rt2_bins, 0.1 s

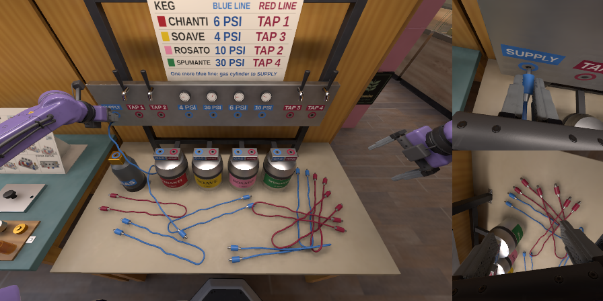R 456 -477 333, 31 14 -94, -85 -41 -34, 94. L 673 456 320, 70 0 -71, 1 -100 0, 17. Base. Head 1 48. Camera 130 1 740, 67 1 -74, 1 -100 0

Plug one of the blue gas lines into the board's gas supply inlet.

0 128 128 128 128 128 128 0 130 128 128 128 128 128 254 128 128 128 128 128
